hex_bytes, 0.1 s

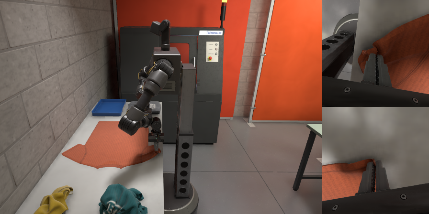R -133 909 1827, 1 100 0, 100 -1 0, 5. L -25 892 1331, 1 100 0, -100 1 0, 2. Base. Camera 934, 0 39 92, 100 -1 0

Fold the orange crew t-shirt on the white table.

7FE7E37CC7D6802817FFF7FE84E75E8137F47FFF58800800800
